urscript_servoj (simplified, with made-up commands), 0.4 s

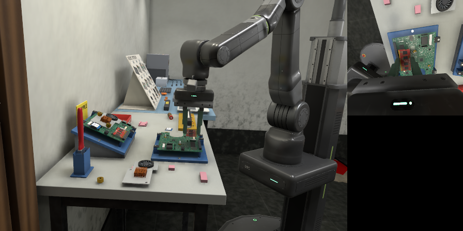R joints -8 25 89 0 65 -45, 511 -6 75, 0 0 -100, 80 -60 1, 29. Torso joints 301. Camera 988 629 309, -53 -82 -24, -85 53 4
servoj([-0.1343, 0.4389, 1.5564, -0.0050, 1.1424, -0.7911])
rq_move(188)
set_torso([0.301])

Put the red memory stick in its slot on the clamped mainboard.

servoj([-0.1650, 0.4670, 1.5714, 0.0057, 1.0999, -0.8216])
rq_move(199)
